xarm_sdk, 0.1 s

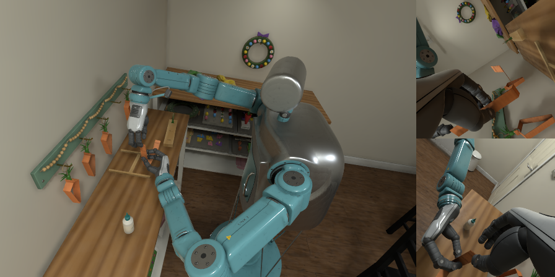R 571 61 288, -4 -15 -99, 11 98 -15, 22, tips 15 29 124, 21 65 125, 5 65 125. L 567 45 187, 92 -38 -8, 36 91 -22, 0, tips 15 -43 122, 21 -52 124, 3 -54 123. Base. Camera 361 673 825, -3 -79 -62, -99 -8 14
right.set_servo_cartesian([570.6, 60.5, 288.3, -171.1, -1.3, 173.2])
right.set_gripper_position(192)
right.move_thumb(15.5, 28.5, 123.9)
right.move_index(21.4, 65.1, 125.2)
right.move_middle(4.5, 65.3, 125.3)
left.set_servo_cartesian([566.9, 44.7, 187.4, -110.6, 76.3, -132.7])
left.set_gripper_position(0)
left.move_thumb(15.4, -42.8, 121.6)
left.move_index(21.4, -51.9, 123.7)
left.move_middle(2.6, -53.6, 123.1)
base.move(0.0, 0.0, 0.0)

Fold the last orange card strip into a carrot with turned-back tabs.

right.set_servo_cartesian([570.6, 59.2, 278.2, -171.6, -1.0, 172.8])
right.set_gripper_position(174)
right.move_thumb(15.4, 31.1, 123.4)
right.move_index(21.4, 63.6, 124.7)
right.move_middle(4.5, 64.2, 124.9)
left.set_servo_cartesian([567.2, 44.6, 187.1, -110.6, 76.3, -132.7])
left.set_gripper_position(3)
left.move_thumb(18.5, -65.1, 110.6)
left.move_index(18.6, -28.0, 108.8)
left.move_middle(4.8, -43.9, 117.6)
base.move(0.0, 0.2, 0.0)
